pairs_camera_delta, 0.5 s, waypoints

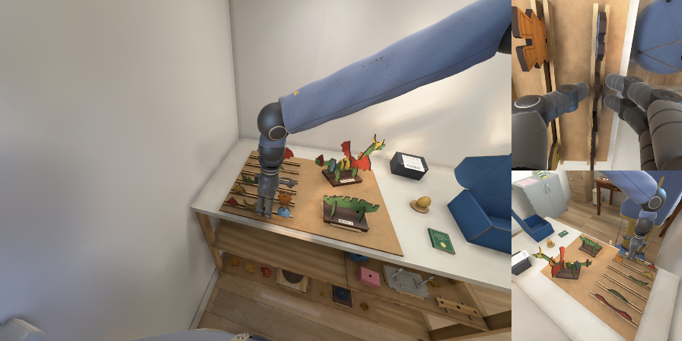R 44 143 658, -1 78 63, -28 60 -75, 20, tips 0 -22 176, 15 21 178, -15 21 178. Base. Camera 580, 0 -77 -64

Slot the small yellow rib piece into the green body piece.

position x=+0 y=+1 z=+0 grip=-10 thumb thumb_x=+0 thumb_y=+6 thumb_z=+0 index index_x=+0 index_y=-6 index_z=+0 middle middle_x=+0 middle_y=-5 middle_z=+0 | base forward=+0 left=+0 turn_left=+0.0
